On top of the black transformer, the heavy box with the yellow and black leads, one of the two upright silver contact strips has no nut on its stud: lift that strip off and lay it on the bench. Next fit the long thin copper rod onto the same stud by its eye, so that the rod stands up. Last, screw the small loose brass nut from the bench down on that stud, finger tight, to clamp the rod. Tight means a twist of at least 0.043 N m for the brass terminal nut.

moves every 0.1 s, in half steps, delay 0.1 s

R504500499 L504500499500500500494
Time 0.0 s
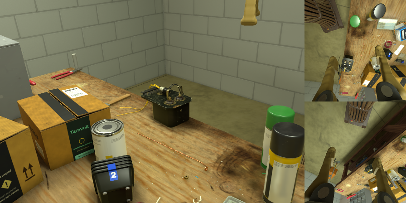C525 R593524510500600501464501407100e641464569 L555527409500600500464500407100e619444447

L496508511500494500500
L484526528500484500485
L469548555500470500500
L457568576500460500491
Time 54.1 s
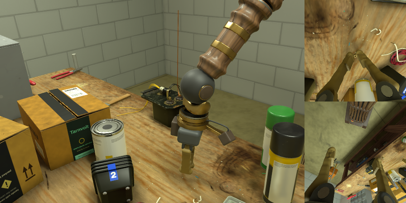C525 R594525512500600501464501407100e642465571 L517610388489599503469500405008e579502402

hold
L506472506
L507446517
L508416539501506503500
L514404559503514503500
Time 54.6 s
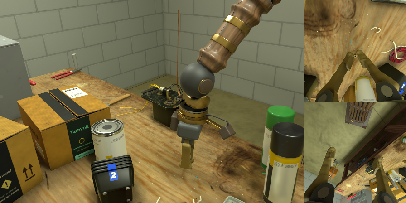C525 R594525512500600501464501407100e642465571 L518605390489599503469500405008e580499403

L518412584506528506500
L524428605508540509500
L527446619509550511500
L529454628510556514500
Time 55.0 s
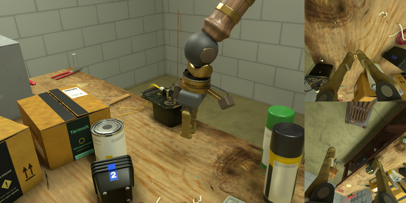C525 R594525512500600501464501407100e642465571 L520592404486599508455501411008e584484406

L528458630512558515500
L527460632512558515500
L524466630513556513500
L517472632513554513500
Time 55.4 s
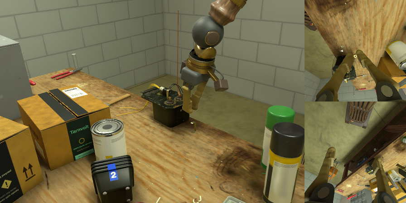C525 R594525512500600501464501407100e642465571 L524585425483597519429501430008e588476407

L505484635513548511500
L495492633512542508500
L491504621510534508500
L488510606509526505500
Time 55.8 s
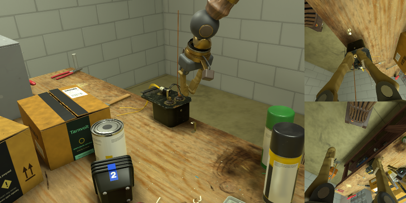C525 R594525512500600501464501407100e642465571 L524583447484594530412500452008e587475410

L487516582507516504500
L487522563506510502500
L488524549
L490524537
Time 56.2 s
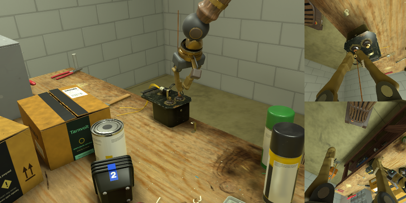C525 R594525512500600501464501407100e642465571 L521586461486593534408500461008e583480416

L494516523
L498508512
hold
hold
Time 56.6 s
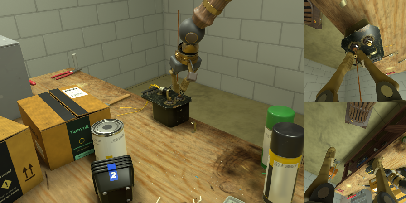C525 R594525512500600501464501407100e642465571 L520589465486593535408501461008e580484419

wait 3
L506498496
hold
L504498495
hold
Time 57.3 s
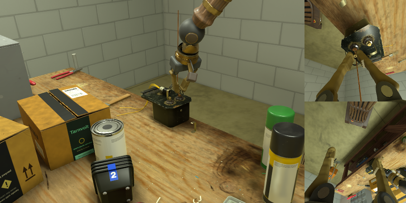C525 R594525512500600501464501407100e642465571 L520589465486592535408501461008e580484419

hold
hold
L505498497497500501500
L505500497
hold
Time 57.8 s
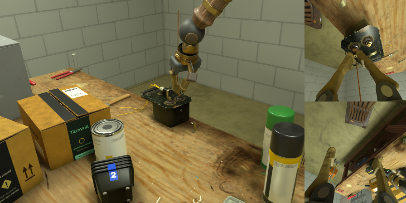C525 R594525512500600501464501407100e642465571 L519589465486592535408500461008e580484419

L504502499
L504504499
L504504499
hold
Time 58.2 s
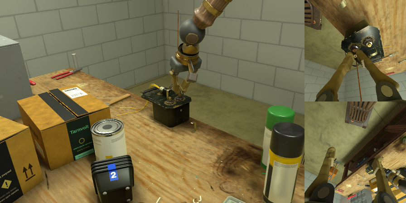C525 R594525512500600501464501407100e642465571 L520590465485593534408500461008e580484420

L505502497
L505502497
hold
hold
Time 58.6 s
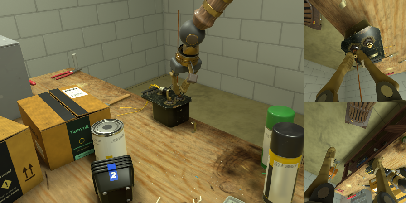C525 R594525512500600501464501407100e642465571 L520591465485593534408500461008e580485420

hold
hold
L503498497
L503500499
hold
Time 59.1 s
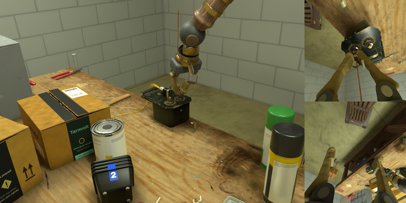C525 R594525512500600501464501407100e642465571 L520591465485593534408500461008e580485420

L502502501500500500503
hold
hold
L503502499
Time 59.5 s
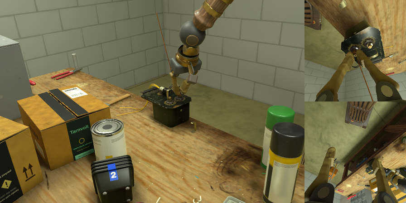C525 R594525512500600501464501407100e642465571 L520591465485593534408500461008e580485420

hold
hold
L503500499500500500507
L503500497
L503502497498500499500
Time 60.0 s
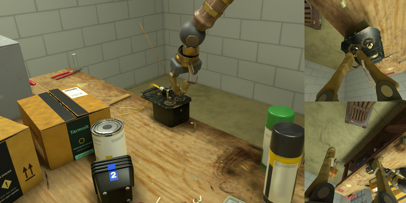C525 R594525512500600501464501407100e642465571 L520591465485593534408500461008e580485420

L504504495
L506504494498492499500
L506504494498480499500
L506502494498466499500
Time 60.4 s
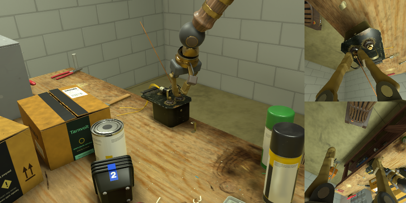C525 R594525512500600501464501407100e642465571 L520592465485593534408500460015e580486421

L508500496498454499500
L508500496498446499500
L507500498500442500500
L504500499500440500500
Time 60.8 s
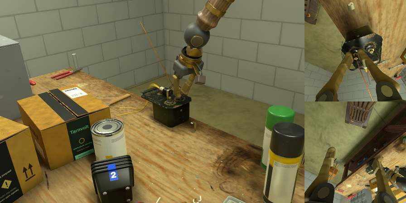C525 R594525512500600501464501407100e642465571 L520593464479593529419500441015e581482426

L504500499500440500500
L504498499500440500500
L504498499499444502500
L503498499499460502500
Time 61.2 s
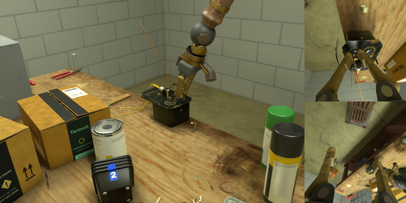C525 R594525512500600501464501407100e642465571 L521593464471594520443500418015e582479436

L503498497
hold
hold
hold
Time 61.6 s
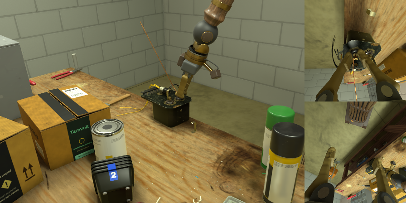C525 R594525512500600501464501407100e642465571 L521593464467593515459500409015e584478443

hold
L504498499
L504498501500504500494
L504498499500532500500
L503498499500564500500
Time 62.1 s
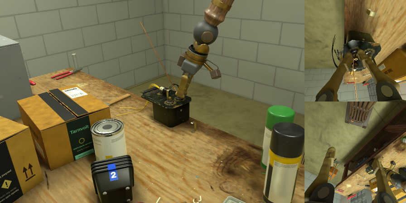C525 R594525512500600501464501407100e642465571 L521593465467593515458500409011e584478443

L501498496500594500500
L501496496500606500500e466570406
L501496496500602500497
L501496496500586500500
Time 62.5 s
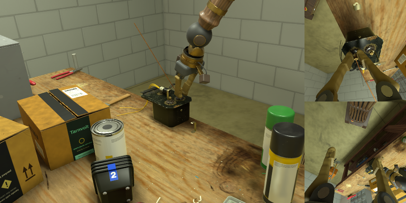C525 R594525512500600501464501407100e642465571 L520593464479594529420501440010e581482428

L502496494501558503500
L503496497501522503505
L504496499499464502500
L506498500499410502500
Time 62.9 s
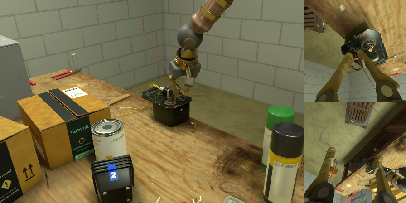C525 R594525512500600501464501407100e642465571 L520593464489593534406501467015e579488419

L508498503498372499500
L506498502499364502500
L504496499499398502500
L503496497499448502493
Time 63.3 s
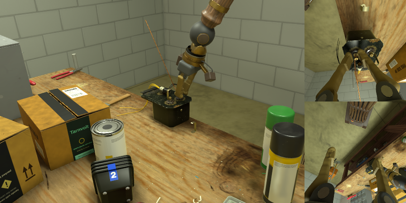C525 R594525512500600501464501407100e642465571 L521593465471594520445500416015e582480434

L502498494500510500500
L502498494500560500500
L502498494500594500500e465558410
L500498494500608500500
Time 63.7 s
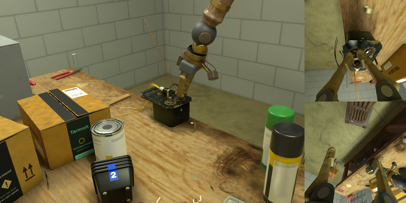C525 R594525512500600501464501407100e642465571 L521593465472594521441500419009e583479438

L500498494499602502500
L500498494499586502500
L502498494499556502500
hold
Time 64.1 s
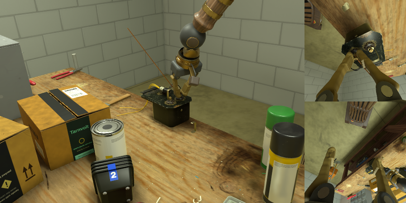C525 R594525512500600501464501407100e642465571 L520593464486593532409501458009e579485422

hold
hold
hold
L505498497499454502506
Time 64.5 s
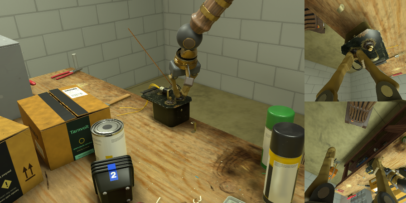C525 R594525512500600501464501407100e642465571 L520593464490593534405501470009e579488420

L506496500500410500500
L508496503500372500500
L508494503499366502500
L505496497499398502500
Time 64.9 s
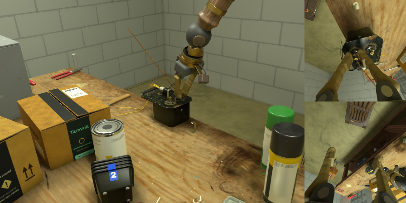C525 R594525512500600501464501407100e642465571 L521593465476594526429501429015e581482427

L502496494499448502493
L500498494499510502500
L502498494500558500500
R503498497 L502498494500592500500
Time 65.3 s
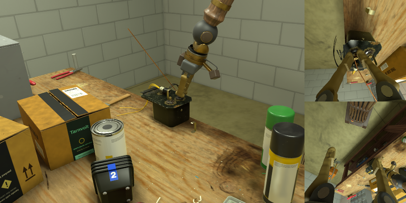C525 R594525512500600501464501407100e642465571 L521593465469593517453500412010e583478440

L502498494500606500500
L502498494499602502500
L502498494499586502500
L502498494499556502500
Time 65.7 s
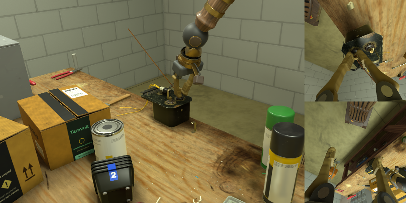C525 R594525512500600501464501407100e642465571 L520593465482593531415501448009e580484423

L504498495499522502506
L505498497499464502500
L506498500499410502500
L507496504499372502500
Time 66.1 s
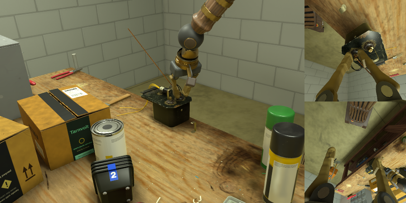C525 R594525512500600501464501407100e642465571 L520593464488593534406501465015e579487419

L506496502497364501500
L503496497499398502500
L501496496499448502493
L500496494499510502500
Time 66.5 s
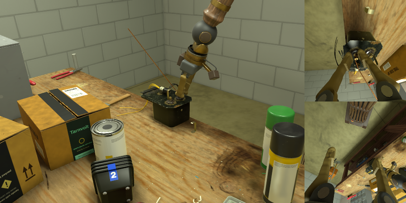C525 R594525512500600501464501407100e642465571 L521593465469593517453500412015e583478438

L502498494500560500500e474544447
L502498494500594500500
L500498494500608500500
L502498494499602502500
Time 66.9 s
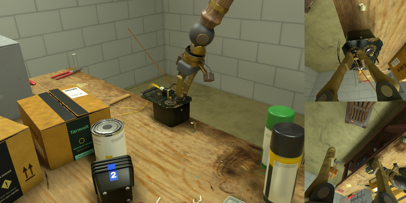C525 R594525512500600501464501407100e642465571 L521593465476594526428501430010e581480432

L502496494499586502500
L503496492499556502500
L504496495499520502506
L505498497499464502500
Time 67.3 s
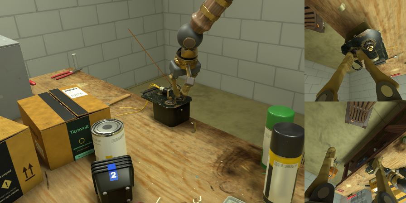C525 R594525512500600501464501407100e642465571 L520593465489594534406501467009e579487419

L506498502499410502500
L507498504499372502500
L506496502499364502500
L505496497499398502500
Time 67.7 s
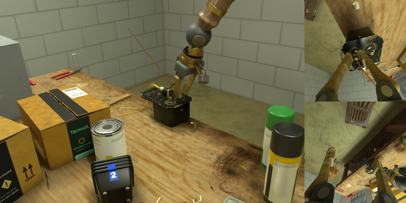C525 R594525512500600501464501407100e642465571 L521593465476594525429501429015e580482427

L502496494499448502493
L500498494500510500500
L502498494500558500500
L500498494500592500500
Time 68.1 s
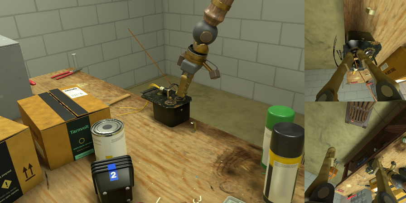C525 R594525512500600501464501407100e642465571 L521593465470594518450500413010e583478440

L500498494499608502500
L500498494499602502500
L500498494499586502500
L503498492499556502500
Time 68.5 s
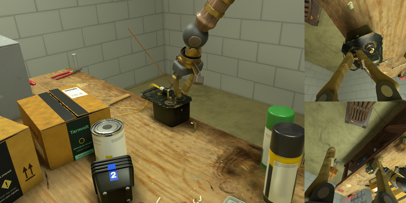C525 R594525512500600501464501407100e642465571 L520593465484594532411501454009e580484423

L504498495499522502506
L505498497499464502500
L506498502499410502500
L507496504499372502500
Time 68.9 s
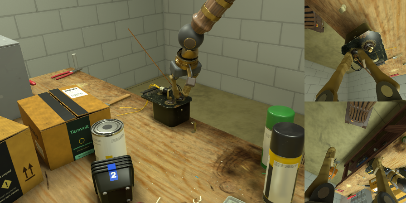C525 R594525511500600501464501407100e642465571 L520593464486593533408501460015e579488418

L506496502499364502500
L503494497499398502500
L502496494499448502493
L502496494500510500500
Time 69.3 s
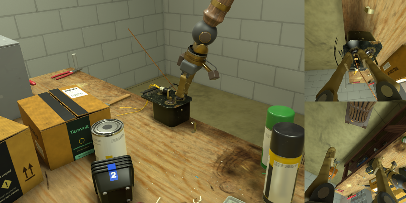C525 R594525512500600501464501407100e642465571 L521593465470594518449500414015e583478438

L502498494500560500500
L500498494500594500500e467562409
L500498494499608502500
L500498494499602502500
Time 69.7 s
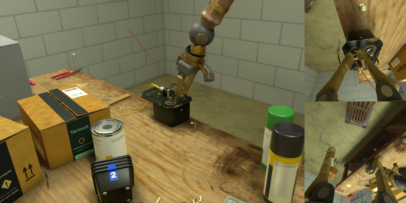C525 R594525511500600501464501407100e642465571 L521593465476594526428501430009e581480431

L500498494499586502500
L502498494499556502500
hold
L504498495499510502500
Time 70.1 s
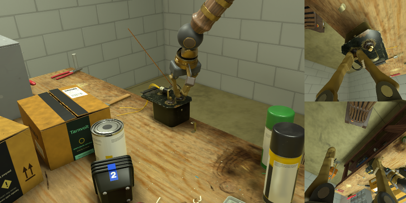C525 R594525512500600501464501407100e642465571 L520593464490593534405501469009e579488419

hold
hold
hold
L505498497500452500506
L506498500500406500500
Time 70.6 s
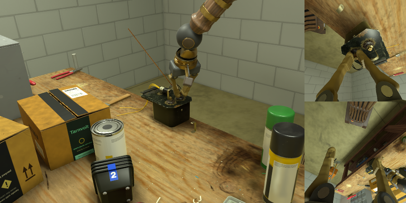C525 R594525512500600501464501407100e642465571 L520593464490593534404500472009e579488418

L506498500500368500500
L506496502499362502500
L504496499499398502500
L501496496499448502493
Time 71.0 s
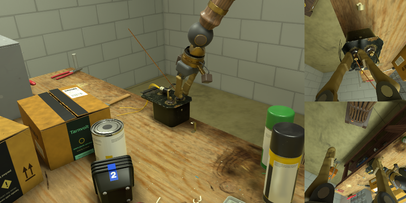C525 R594525512500600501464501407100e642465571 L521593465473594523436501423015e582480432

L500498494499510502500
L503498492500558500500
L502498494500592500500
L502498494500608500500
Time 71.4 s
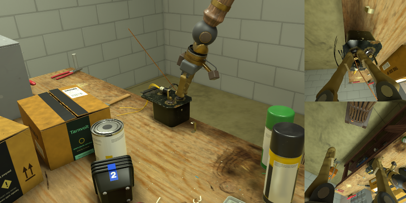C525 R594525512500600501464501407100e642465571 L521593465469593518450500414010e582479436

L502498494499602502500
L503498492499586502500
L503498492499556502500
L503498492499522502506
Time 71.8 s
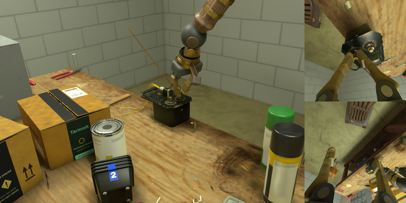C525 R594525512500600501464501407100e642465571 L520593465486593533409501459009e579487419

L506498496499464502500
L506498500497410501500
L507496504497372501500
L506496502497364501500
